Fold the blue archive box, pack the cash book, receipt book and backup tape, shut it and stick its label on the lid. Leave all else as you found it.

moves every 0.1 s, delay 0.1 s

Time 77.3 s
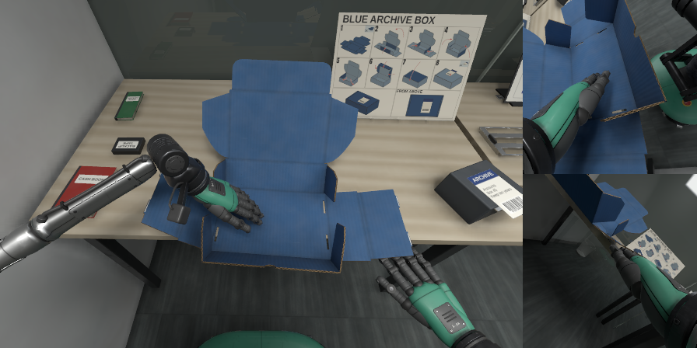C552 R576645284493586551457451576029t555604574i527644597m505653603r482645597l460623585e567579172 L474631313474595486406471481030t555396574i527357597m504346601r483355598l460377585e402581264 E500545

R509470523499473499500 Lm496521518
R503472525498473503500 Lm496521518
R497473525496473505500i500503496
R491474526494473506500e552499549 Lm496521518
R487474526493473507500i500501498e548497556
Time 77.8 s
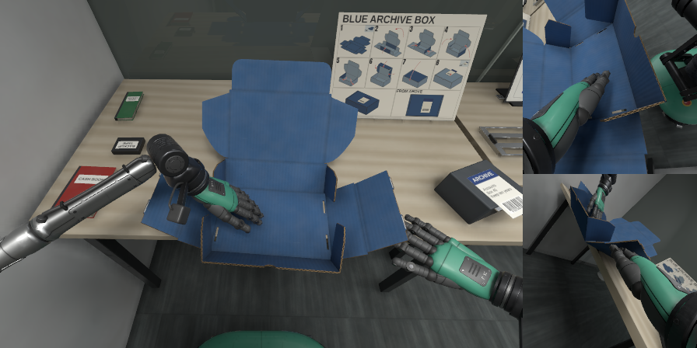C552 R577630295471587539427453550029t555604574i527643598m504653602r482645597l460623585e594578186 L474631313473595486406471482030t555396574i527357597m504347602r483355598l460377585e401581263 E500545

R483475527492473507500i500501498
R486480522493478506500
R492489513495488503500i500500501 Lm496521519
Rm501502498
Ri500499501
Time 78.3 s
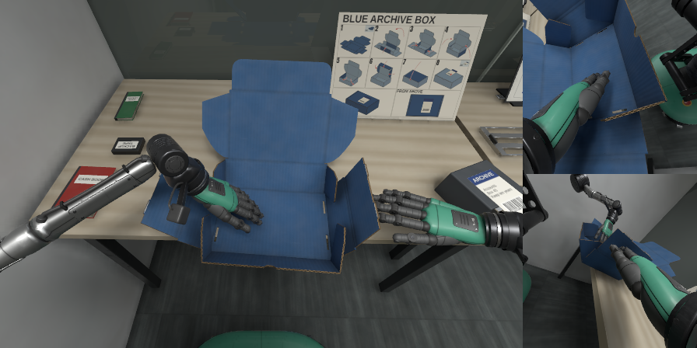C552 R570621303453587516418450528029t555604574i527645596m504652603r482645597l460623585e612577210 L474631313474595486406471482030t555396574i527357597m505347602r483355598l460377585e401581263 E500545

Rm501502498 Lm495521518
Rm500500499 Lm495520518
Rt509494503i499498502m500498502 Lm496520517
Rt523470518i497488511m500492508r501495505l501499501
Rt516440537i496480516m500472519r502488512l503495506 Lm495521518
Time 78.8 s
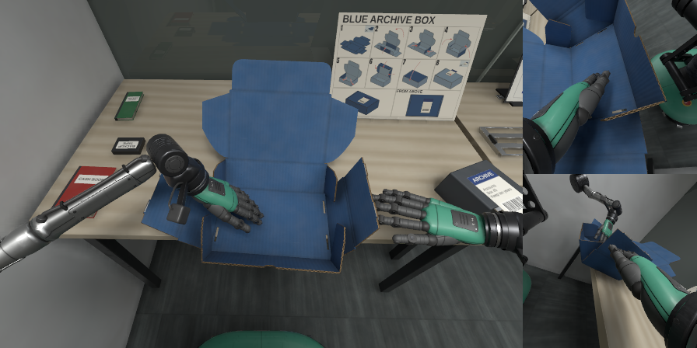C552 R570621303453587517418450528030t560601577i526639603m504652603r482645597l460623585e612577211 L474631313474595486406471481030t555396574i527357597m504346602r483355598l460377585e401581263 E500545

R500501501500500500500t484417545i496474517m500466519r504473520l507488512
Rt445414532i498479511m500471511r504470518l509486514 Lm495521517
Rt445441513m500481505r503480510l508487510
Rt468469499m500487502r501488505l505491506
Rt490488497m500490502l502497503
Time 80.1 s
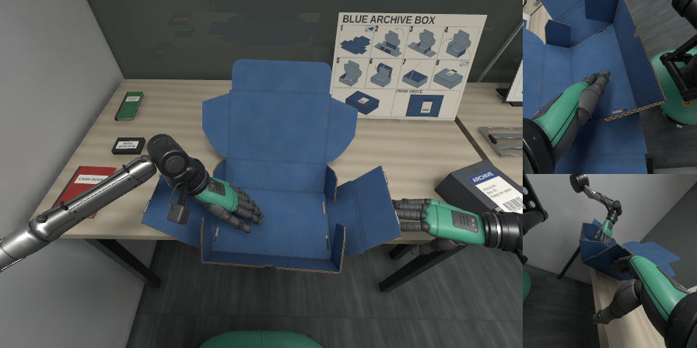C552 R570621303453587517418450528096t515488623i521606624m504604626r487607621l472604602e612577211 L474631313473595486406471482030t555396574i527357597m504347602r483355598l460377585e401581263 E500545

Rm500503499 Lm496521519
hold
Rm501502500
R500500502
Lm496520518
Lm496520517
Lm496521518
Rm499500500
Lm496520517
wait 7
Rm500499500
hold
hold
hold
hold
hold
hold
Rm501500500
Rm501500501
hold
hold
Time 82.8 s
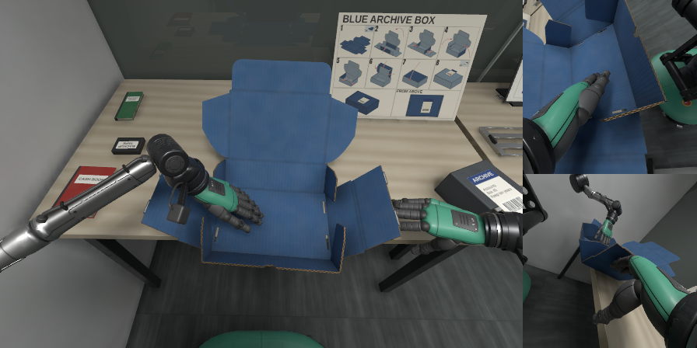C552 R570621303453586517418450528096t515488623i521606624m505606626r487607621l472604602e612577211 L474631313474595486406471481030t555396574i527357597m504347602r483355598l460377585e401581263 E500545

Rm500501500
hold
Rm499501499
hold
L495511502497503510500m495520517
L495510507498507510500
R499500504500501500500 L496508510499510510500
R497501508500502500500 L496508511499511510500
R496501510500503500500 L497507512500511510500m495518515
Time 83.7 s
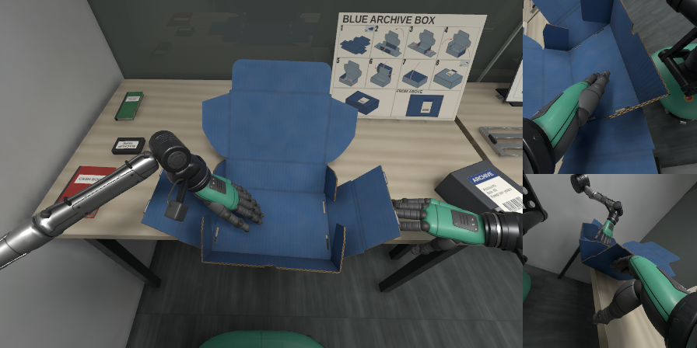C552 R570621303453587517418450528096t515488623i521606624m504607625r487607621l472604602e612577211 L474630316472596491405471489029t555396574i527357597m505348604r483355598l460377585e402581265 E500545

R497501510500503500500 L497507513501510510500
R497501510500503500500 L497507513501510509500
R497501511500503500500 L496507514501509509500m493514511
R496501510499504500500 L494507517501507508500m492513511
R497501510500504500500 L491507521501504508500m491512510
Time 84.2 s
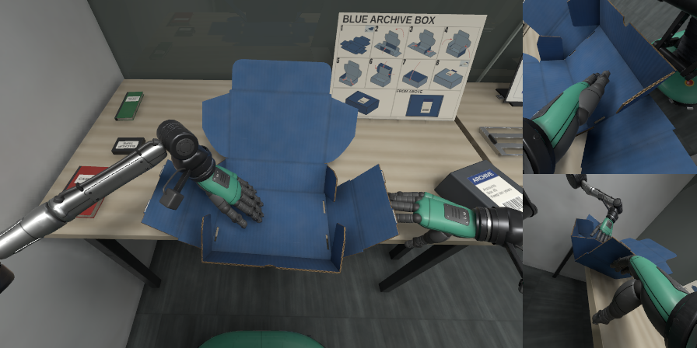C552 R569621308454586520420450532096t515488623i521606624m504606625r487607621l472604602e611579213 L474629322469595502405469507028t555396574i527357597m507351606r483355598l460377585e406579270 E500545

R497501510500503500500m501500500 L488507524500502508500m490512510
R497500511500503500500 L487507525
R496500510500503500500 L486507525500500507500m490513511
R496501510500503500500 L486507526m490513511
R496501510500503500500e501500504 L486507526500500506500m490513511
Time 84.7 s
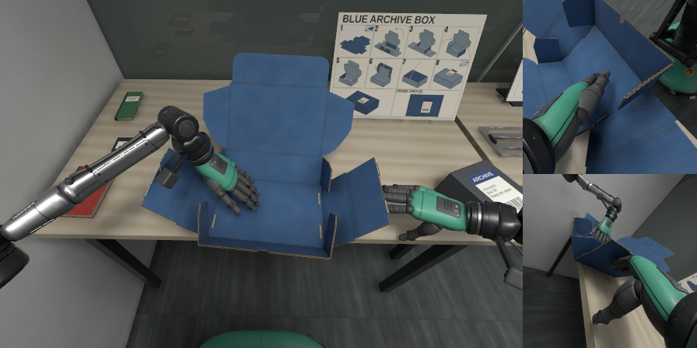C552 R567621312455586522422450537096t515488623i521606624m504606625r487607621l472604602e610580214 L471630332468595505406468514029t555396574i527357597m506348604r483355598l460377585e409578275 E500545

R497501510500503500500 L486507526
R497501510500503500500 L486506526500500506500
R497501510500503500500 L486506525501500506500m493513512
R497501507500503500500 L489506518
L493506509
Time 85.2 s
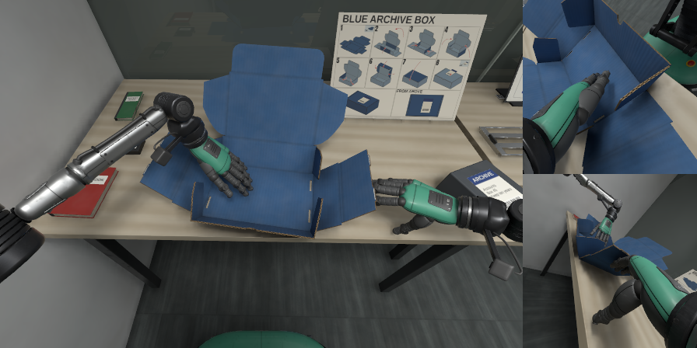C552 R565622317456586525424449541096t515488623i521606624m504606625r487607621l472604602e610581217 L466630344469595506407468517029t555396574i527357597m502348603r483355598l460377585e413575280 E500545

Rm499500500 Lm495513512
R500500501
L496506502
Lm496513512
hold
hold
Lm496512512
Lm497512512
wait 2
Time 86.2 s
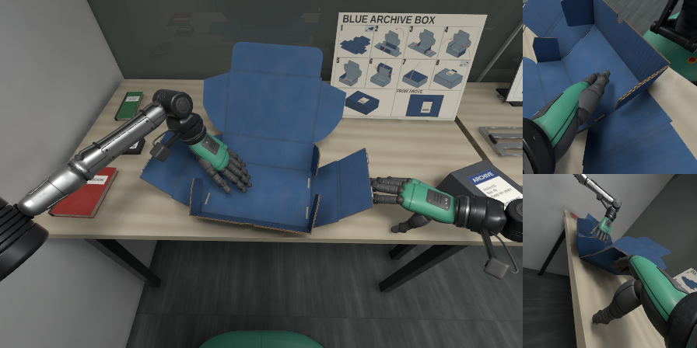C552 R565622318456586525425449542096t515488623i521606624m504606625r487607621l472604602e610581217 L465630346468595506407468517030t555396574i527357597m503346602r483355598l460377585e414575281 E500545

Rm501500500
hold
Lm497513513
hold
Lm497513512
Lm497513512
hold
hold
hold
hold
Rm499500500
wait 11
Rm501500500
hold
hold
hold
hold
hold
Lm497513512
hold
Rm500501500
hold
hold
hold
hold
hold
hold
Rm499500499
hold
hold
hold
hold
Rm501500500
hold
Rm501500501
hold
hold
hold
hold
hold
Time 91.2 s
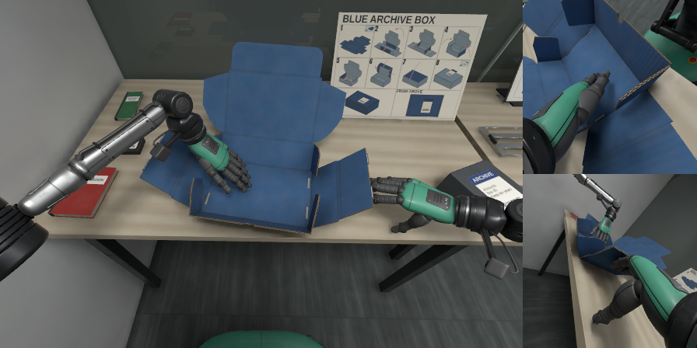C552 R565622318456586525425449542096t515488623i521606624m504606626r487607621l472604602e610581216 L465630346468595506407468517030t555396574i527357597m504347602r483355598l460377585e414575281 E500545

hold
hold
Lm497512513
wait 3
Rm500500499 Lm497513512
Lm497512511
hold
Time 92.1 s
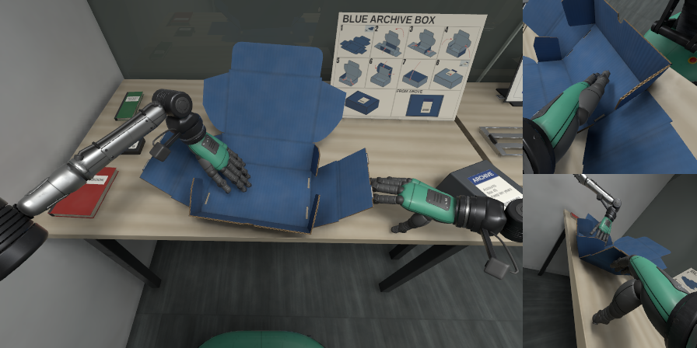C552 R565622318456586525425449542096t515488623i521606624m504606625r487607621l472604602e610581216 L465630346468595506407468517030t555396574i527357597m504347603r483355598l460377585e414575281 E500545

Rm500501500 Lm497511510
Lm497512511
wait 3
Lm497513512
hold
hold
Lm497513513
Lm497514513
hold
Lm497513513
Lm497513513
L496502501
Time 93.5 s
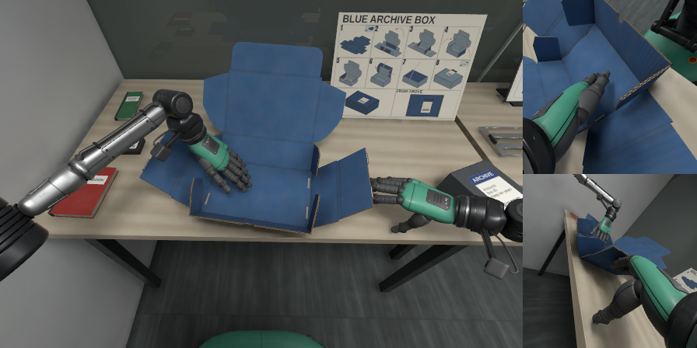C552 R565622318456586525425449542096t515488623i521606624m504607625r487607621l472604602e610581216 L465630346468595506407468517030t555396574i527357597m504347602r483355598l460377585e414575281 E500545

L498486501
L499468500
L501451500m499510509
L504445502499499501500m502492493
L511449513498499496500m502488488
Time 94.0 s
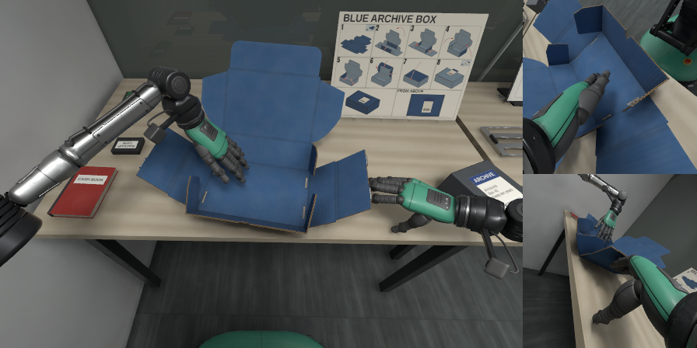C552 R565622317456586525425449542096t515488623i521606624m504607625r487607621l472604602e610581216 L465616345465593506408464516023t555396574i527357597m502360615r483355598l460377585e413571282 E500545

L519457525495499491500m502489489
L527466538493500486500m501495494
L529474542493499484500
L520486528496499489500
hold
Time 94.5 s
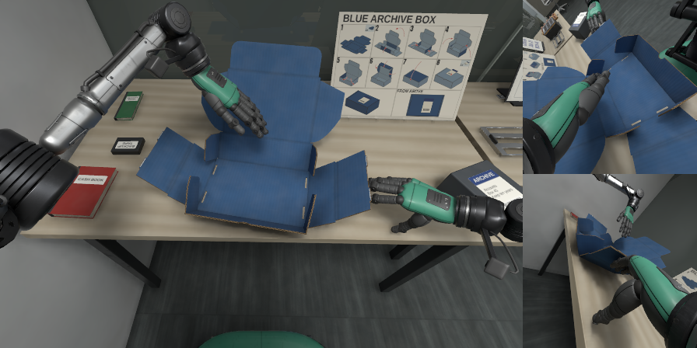C552 R565622317456586525425449542096t515488623i521606624m504607625r487607621l472604602e610581216 L477598360484599496403484517029t555396574i527357597m504347602r483355598l460377585e427561294 E500545

L500500500501500499500
hold
L499501500
hold
hold
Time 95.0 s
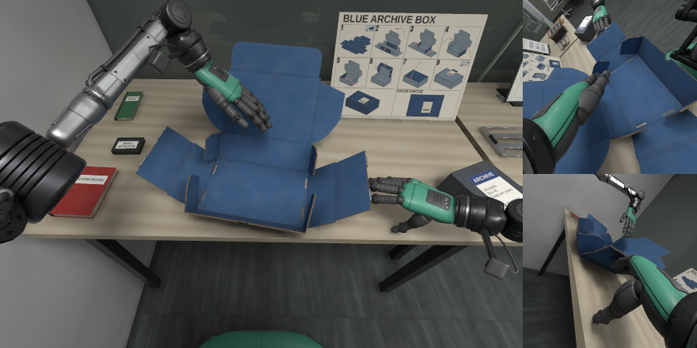C552 R565622317456586525425449542096t515488623i521606624m504607625r487607621l472604602e610581216 L478598361485599497402486517029t555396574i527357597m504347602r483355598l460377585e430559295 E500545

hold
Lt506503502i500502503m500501501
Lt521524515i498512512m500509508r500503503l501501500
Lt519553533i496522519m500523516r502512511l503504505
Lt493579544i495530521m500532519r503520516l506507509
Lt448589535i497521513m500533514r504526517l510515514
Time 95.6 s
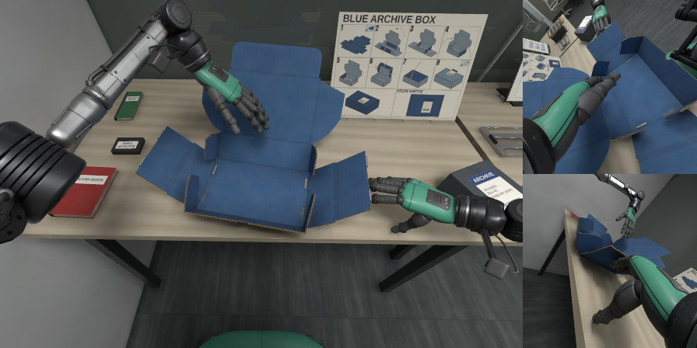C552 R565622317456586525425449542096t515488623i521606624m504607625r487607621l472604602e610581216 L478598361485599497402486517041t574419590i525368609m504358611r483360602l461379587e430559295 E500545

Lt444566517l509514512
Lt464535502i499508504m500513503r502515507l505509507
Lt488515497m500506501r501510504l502504503
Lt492505498m500503500
hold
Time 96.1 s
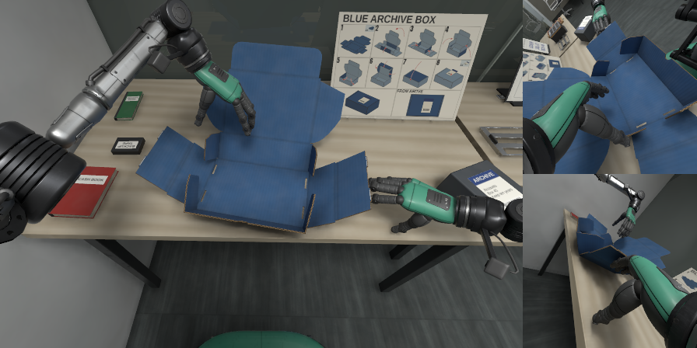C552 R565622317456586525425449542096t515488623i521606624m504607625r487607621l472604602e610581216 L478598361485599497402486517096t521510624i521393624m504393626r488390621l471395602e430559295 E500545

hold
hold
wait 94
L497501502t500494501i500505501m500502500r500502500l500501501
L493503504500501500500t500490501i500509501m500505500r500505500l500503502
L490504505t500491501m500505500
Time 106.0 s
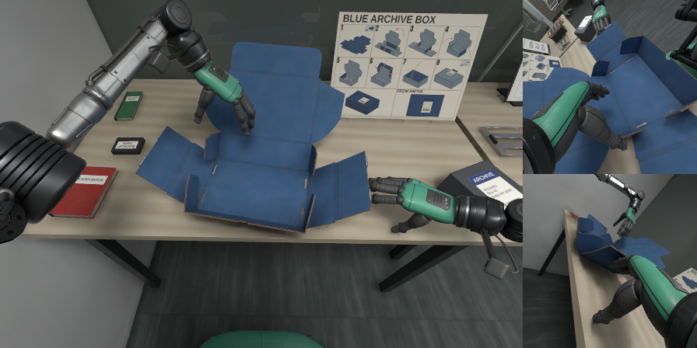C552 R565622317456586525425449542096t515488623i521606624m504607625r487607621l472604602e610581216 L477598361485599497402486517096t515511623i521396625m504394625r488393622l472396602e430559295 E500545

L490504505t500493500i500505500m500505500r500505500l500503501
L490503505t500493500i500505500m500505500r500505500l500503502
L491503505t500494500i500505500m500505500r500505500l500501501
L491504506500501500500t500493500i500505500m500505500r500505500l500499500
L491504506t500493500i500505500m500505500r500505500l500502501
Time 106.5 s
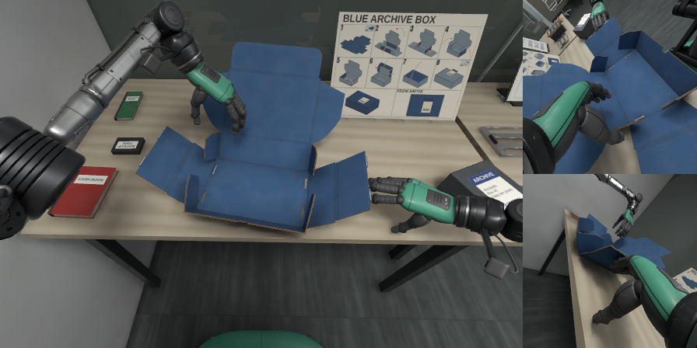C552 R565622317456586525425449542096t515488623i521606624m504607625r487607621l472604602e610581216 L472600364485599497403486517077t515497624i521407625m504403625r488402622l472400605e430558296 E500545

L491504505t500493500i500506500m500505500r500505500l500504502
L491504504t500494500i500505500m500505500r500505500
L492505504t500495500i500505500m500505500r500505500l500503501
L493506504500501500500i500505500m500505500r500505500l501504502
L495507503t500497500i500505500m500505500r500505500l500502501
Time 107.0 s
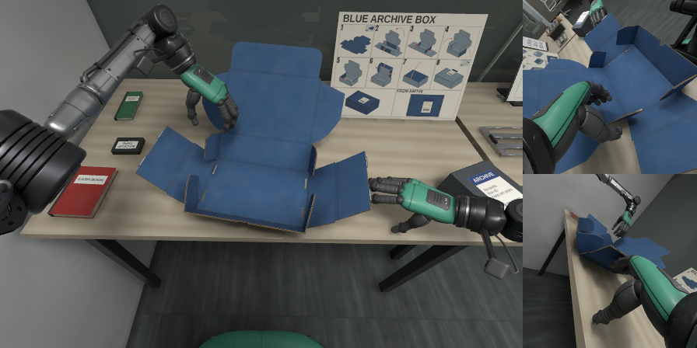C552 R565622317456586525425449542096t515488623i521606624m504607625r487607621l472604602e610581216 L468603366486599497403486518060t515488624i521415625m504410625r488410622l472405607e431556297 E500545

L496508502t500497500i500505500m500505500r499505500l500505502
L498509501i500505500m500505500r499505500l500509502
L499510501t500497500i500505500m500505500r500505500l500504501
L500511500i500505500m500505500r500505500l500505500
L500511500t500497500i501505500m500505500r500505500l500504500
